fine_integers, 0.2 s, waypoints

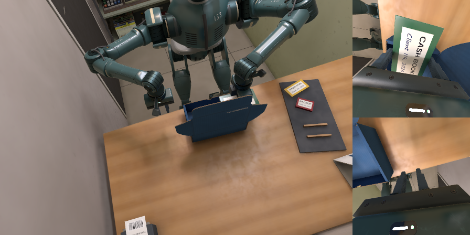R 430 -259 121, 0 0 -100, 3 -100 0, 26. L 463 64 117, -1 1 -100, 100 2 -1, 90. Base. Camera 960 -185 971, -49 -3 -87, 18 98 -13
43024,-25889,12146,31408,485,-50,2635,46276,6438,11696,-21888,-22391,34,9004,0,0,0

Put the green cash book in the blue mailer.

43030,-25894,12178,31420,484,-45,2635,46481,140,11317,-21935,-22427,44,8423,-4,4,-1
